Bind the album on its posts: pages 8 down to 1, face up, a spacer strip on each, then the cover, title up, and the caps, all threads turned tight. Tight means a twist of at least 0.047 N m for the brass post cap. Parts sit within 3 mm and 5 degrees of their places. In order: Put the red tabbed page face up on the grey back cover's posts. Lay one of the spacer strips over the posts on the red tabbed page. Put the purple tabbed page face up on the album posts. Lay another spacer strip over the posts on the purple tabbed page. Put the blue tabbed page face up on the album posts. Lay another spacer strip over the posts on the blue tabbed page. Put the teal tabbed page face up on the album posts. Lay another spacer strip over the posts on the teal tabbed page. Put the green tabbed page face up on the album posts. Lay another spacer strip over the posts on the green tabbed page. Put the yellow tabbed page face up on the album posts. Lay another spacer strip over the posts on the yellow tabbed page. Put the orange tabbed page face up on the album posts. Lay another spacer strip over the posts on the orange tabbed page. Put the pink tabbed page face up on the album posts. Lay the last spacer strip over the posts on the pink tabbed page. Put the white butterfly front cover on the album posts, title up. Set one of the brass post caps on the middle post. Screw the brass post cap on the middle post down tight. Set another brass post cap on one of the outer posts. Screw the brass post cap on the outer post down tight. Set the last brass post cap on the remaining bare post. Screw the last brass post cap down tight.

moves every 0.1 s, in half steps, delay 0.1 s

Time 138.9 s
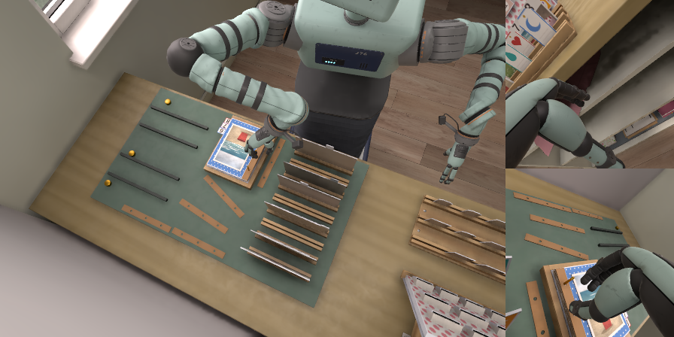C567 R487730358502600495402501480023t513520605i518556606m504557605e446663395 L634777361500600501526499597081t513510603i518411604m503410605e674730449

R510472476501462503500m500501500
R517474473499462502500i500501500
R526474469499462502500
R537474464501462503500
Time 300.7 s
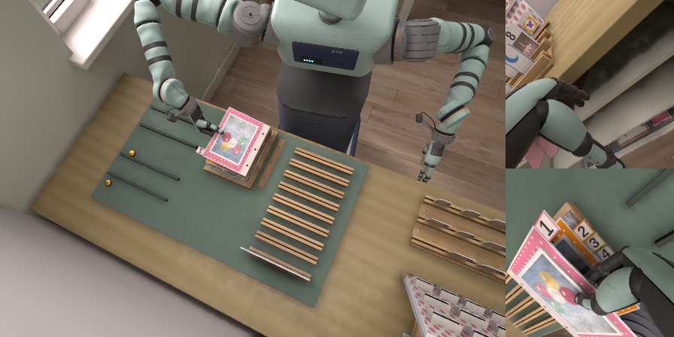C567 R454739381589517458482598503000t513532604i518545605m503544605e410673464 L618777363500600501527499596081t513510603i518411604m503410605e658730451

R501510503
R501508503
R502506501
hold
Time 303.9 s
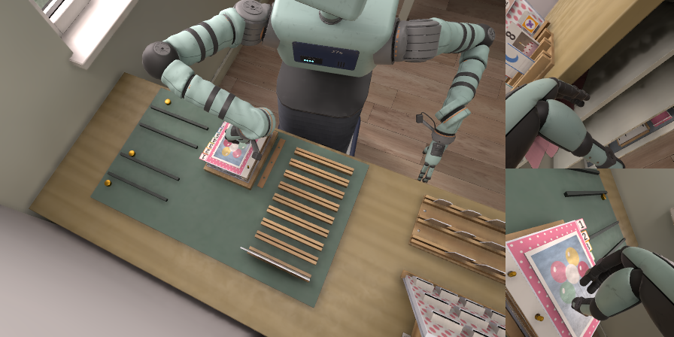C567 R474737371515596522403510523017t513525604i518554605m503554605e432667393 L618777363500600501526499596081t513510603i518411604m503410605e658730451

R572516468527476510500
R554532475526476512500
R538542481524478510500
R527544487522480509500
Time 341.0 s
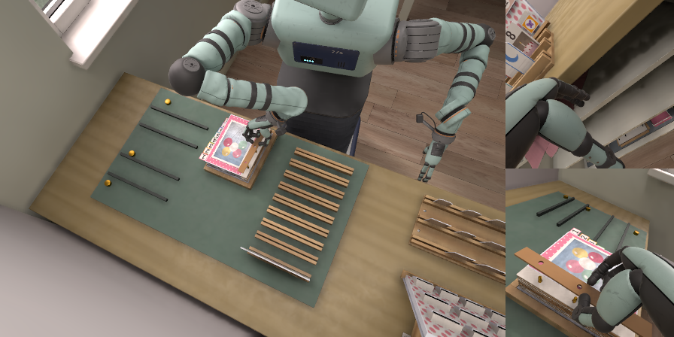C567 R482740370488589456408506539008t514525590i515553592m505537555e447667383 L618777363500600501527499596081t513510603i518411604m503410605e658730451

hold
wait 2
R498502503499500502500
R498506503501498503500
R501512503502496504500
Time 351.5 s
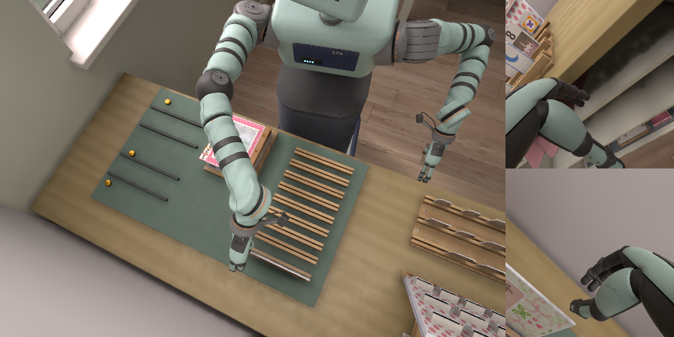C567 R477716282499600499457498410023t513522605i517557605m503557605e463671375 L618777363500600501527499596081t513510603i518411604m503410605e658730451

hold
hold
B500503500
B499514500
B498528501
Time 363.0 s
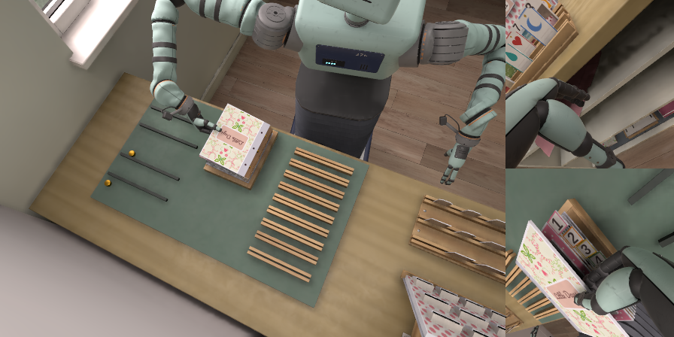C567 R453738382591504458493600496000t513531604i517543604m504541604e428675466 L635777360500600501526499597081t513510603i518411604m503410605e675730447

R506508499
R504508500
R506506499
R508502498
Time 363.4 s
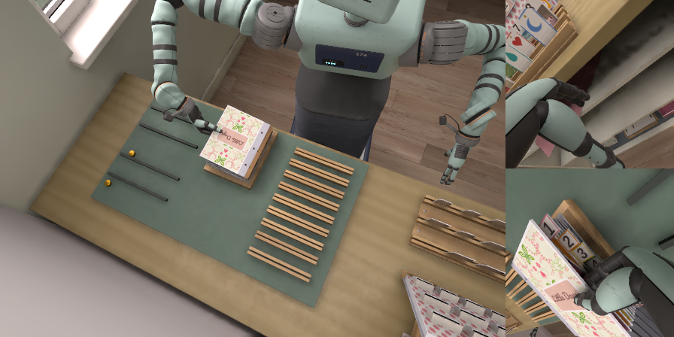C567 R452740382591504458494600496000t513531604i517542604m504540604e428675465 L635777360500600501526499597081t513510603i518411604m503410605e675731447

hold
R509498496
hold
hold
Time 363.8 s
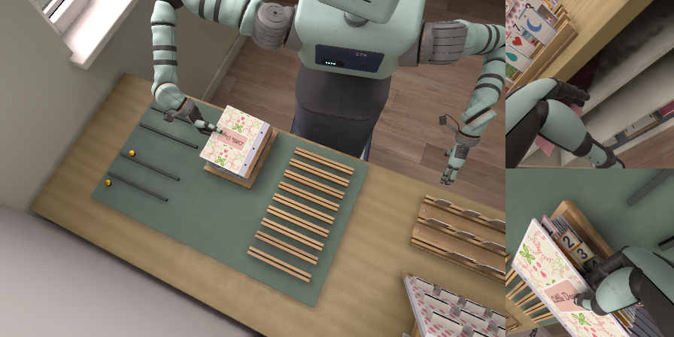C567 R452741382591504458493600496000t513531604i517542604m504540603e427675464 L635777360500600501526499597081t513510603i518411604m503410605e675731447

R509494496
R509492496
R509486496
R508482498
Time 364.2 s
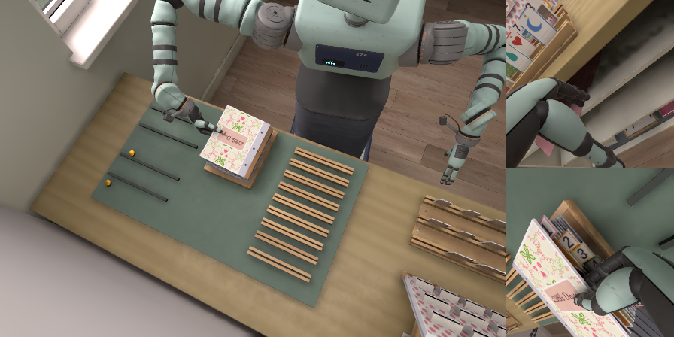C567 R452740382591504458493600496000t513531604i517542604m504540604e427675464 L635777360500600501526499597081t513510603i518411604m503410605e675731447

R504482500
R498482503499498502500
R486484508496498502500
R474490515
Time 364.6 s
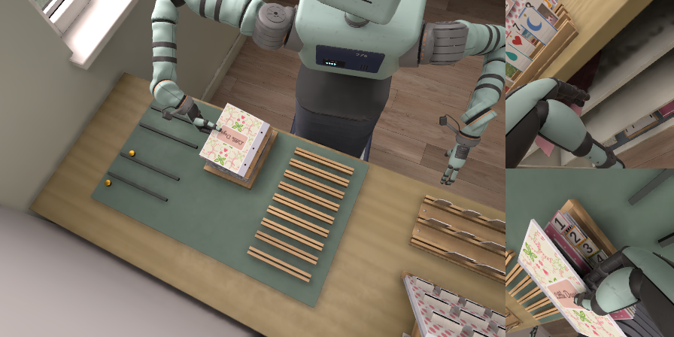C567 R452737382591505459493600496000t513531604i517543604m504541604e428675466 L635777360500600501526499597081t513510603i518411604m503410605e675731447

R467494519494498501500
R462496519494498501500
R462498519496498502500
R465498518496500502500
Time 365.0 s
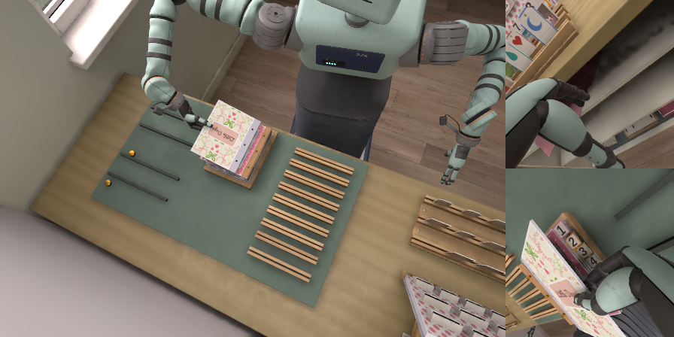C567 R444736386591505459492599492000t513531604i517543604m504541604e429675468 L635777360500600501526499597081t513510603i518411604m503410605e675730448

R475496513496500502500
R486496508
R494496506
hold
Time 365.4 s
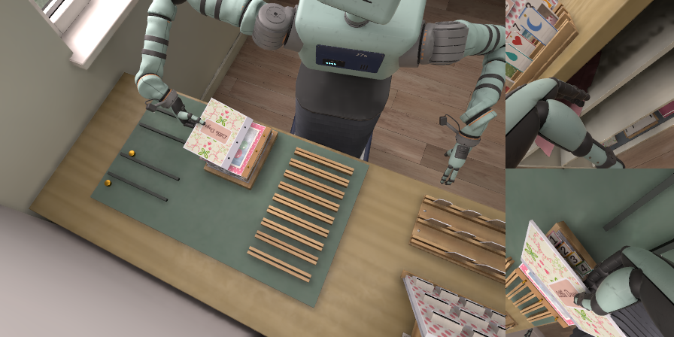C567 R439736388591505459490599491000t513531604i517543604m504541604e429675469 L635777360500600501526499597081t513510603i518411604m503410605e675730448

hold
hold
R508496498498500499500
R515494495
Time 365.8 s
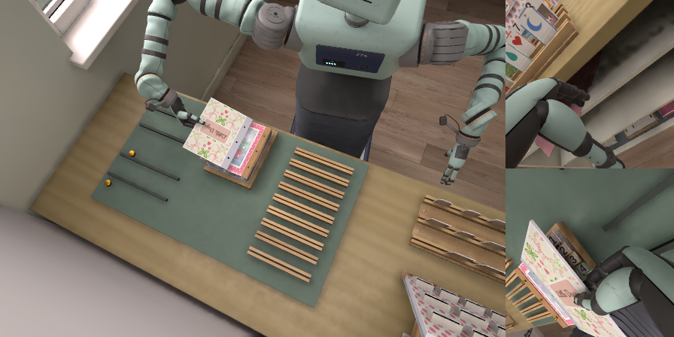C567 R439736388591505459490599490000t513531604i517543604m504541604e429675469 L635777360500600501526499597081t513510603i518411604m503410605e675730448

R525490490
R536486487498500499500
R543486484
R545488481
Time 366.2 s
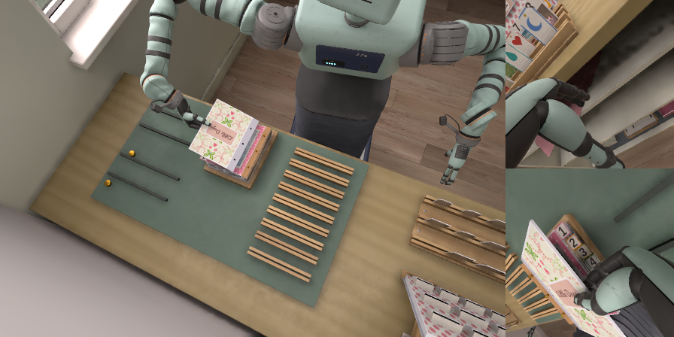C567 R445735386591504459491599489000t513531604i517543604m504541604e429675469 L635777360500600501526499597081t513510603i518411604m503410605e675730448

R540496482
R532500487
R523504491
R515508495t501512496i500496499
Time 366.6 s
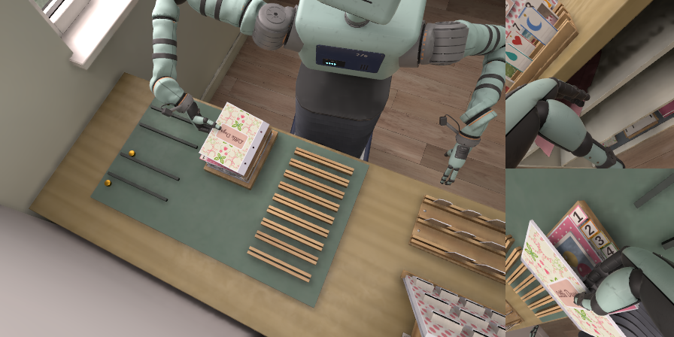C567 R453735382591504460491599489000t513531604i517543604m504541604e429675468 L635777360500600501526499597081t513510603i518411604m503410605e675730447

R507510500
R503508502
R502508501
R502508501
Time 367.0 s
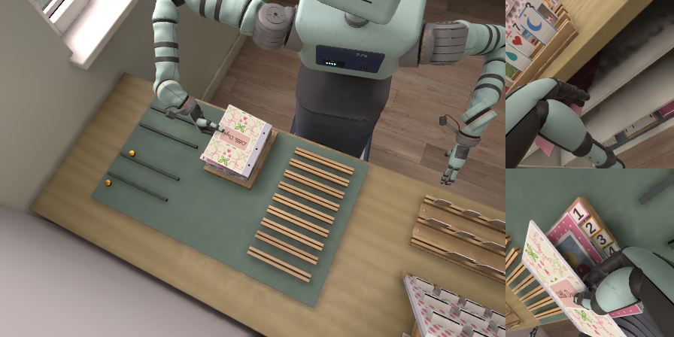C567 R454737381591504459491599489000t513531604i518543605m504542604e428675466 L635777360500600501526499597081t513510603i518411604m503410605e675730448

R502504501
R502500501
hold
R501498503
hold
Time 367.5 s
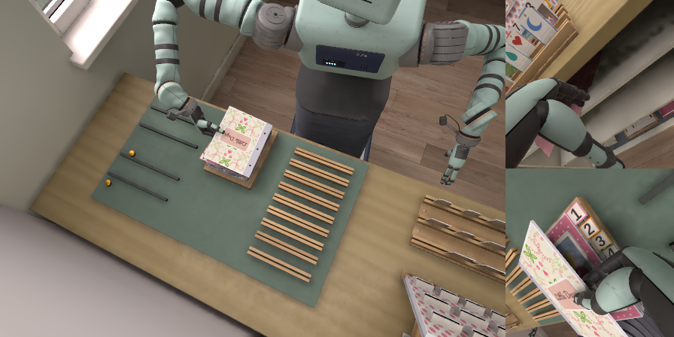C567 R455739381591504459491599489000t513531604i518543605m504542604e428675465 L635777360500600501526499597081t513510603i518411604m503410605e675730448

hold
R502494501498502499500
R501490503
R500488504499504502500
R501490503499504502500
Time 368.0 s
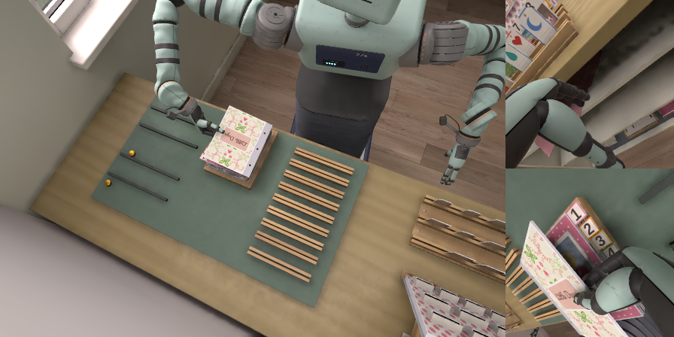C567 R454738381591503459491599489000t513531604i518543605m504542604e428675466 L635777360500600501526499597081t513510603i518411604m503410605e675730448

R501496503
R502502501
R502504501
R502502501
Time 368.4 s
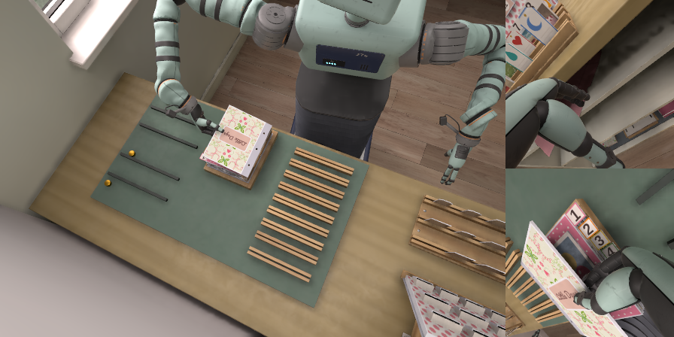C567 R454738381590504457490599489000t514531604i518543605m504542604e428675467 L635777360500600501526499597081t513510603i518411604m503410605e675730448

R502500501
hold
hold
R502494501
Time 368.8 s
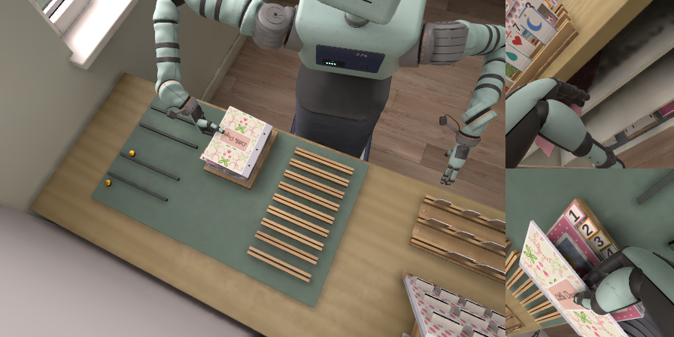C567 R454739381590504457490599489000t514531604i518543605m504542604e428675466 L635777360500600501526499597081t513510603i518411604m503410605e675730448

R502490501498502499500
R501488503
R501490503499502502500
R502496501
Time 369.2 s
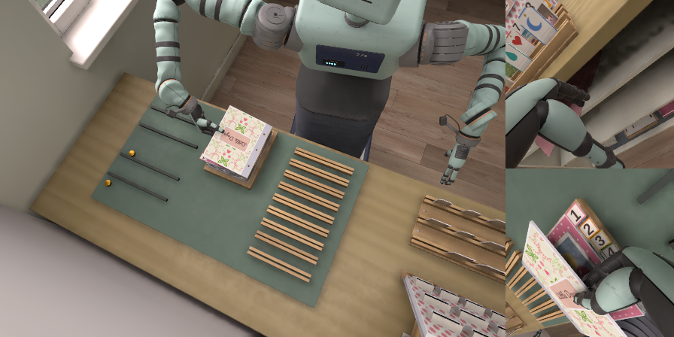C567 R454738381590503456491599488000t514531604i518543605m504542604e429675467 L635777360500600501526499597081t513510603i518411604m503410605e675730448

R502502501
R500504500
R500502500t499511496
hold
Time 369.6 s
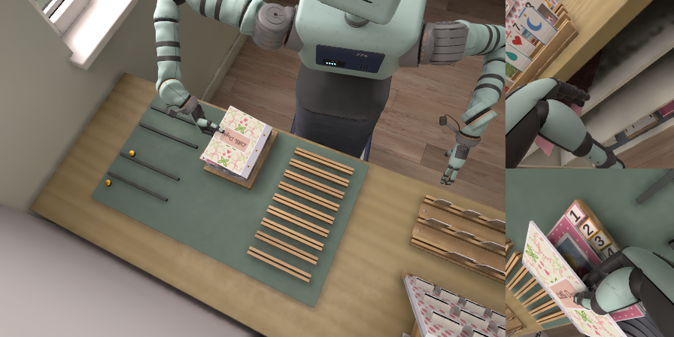C567 R454738381590504456490599488000t514531604i518543605m504542604e429675467 L635777360500600501526499597081t513510603i518411604m503410605e675730448

hold
hold
R502498504
hold
hold
